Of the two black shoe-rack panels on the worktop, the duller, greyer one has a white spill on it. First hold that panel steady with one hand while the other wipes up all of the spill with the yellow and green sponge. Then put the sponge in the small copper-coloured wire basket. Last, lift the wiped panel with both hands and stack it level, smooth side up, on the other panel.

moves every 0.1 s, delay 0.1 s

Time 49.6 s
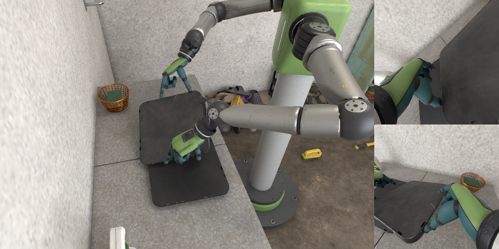C544 R486653455514583446403500476072t515488623i516606623m506544574r490540566l478539559e531618569 L493672390500600499598501522064t505506622i515396624m506456574r491460567l479461560e592598358

R502500498502505501500 L500499503502497499500
R502499500505510503500 L500499501504495497500
R502498501507514503500 L500501500507495496500
R502499502509517501500 L499502501511496495500t512503500
R502501501509515497500t511506501 L498503502513498494500
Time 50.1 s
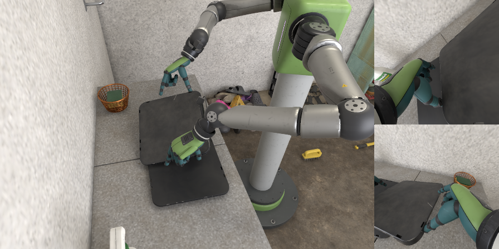C544 R486653457504588452401499490072t516488623i516606623m506544574r490540566l478539559e531617567 L494673389504600507596495526065t506506622i515396624m506456574r491460567l479461560e591598358

R501504500508512492500 L498504503513499492500
R499505498507508489500t512504501e496489479 L498504503512500492500
R500506497507505488500t513502500e496485480 L498503504511501492500
R501506495505501489500t515501500e497485484 L499502505509502494500
R500504494502497492500t515500500e498489489 L498501506506504497500
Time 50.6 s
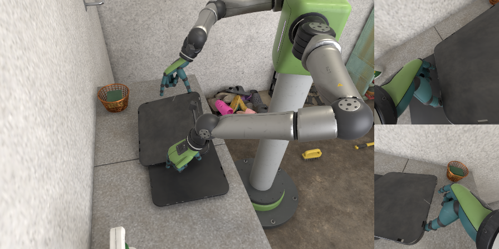C544 R486656458515593466402518503068t514491624i516606623m506544574r490540566l478539559e529610557 L494676390518594529595475520065t506506622i515396624m506456574r491460567l479461560e587598358

R500502493500495495500t515499500e499495493 L498499507504506499500
R501501492499494497500t515500500 L498498507503507501500
R501501493498496498500t514501500 L498497506502504501500
R501501495499499499500 L499498505501502500500
Li502499500
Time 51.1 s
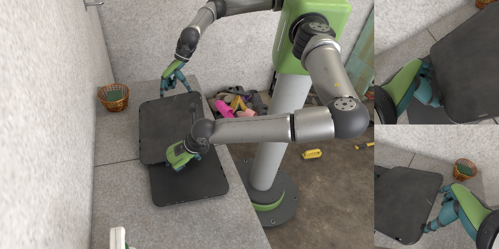C544 R486656457524591467403523494073t516487623i515606623m506544574r490540566l478539559e528610556 L494676391521593531596475510066t507507622i513395624m506456574r491460567l479461560e586598359

Li503498500
R502500496499501500500t513504501
L499498505i504498500
R501500495i501499500
R501500495500501500500t512505501 Lt511502500
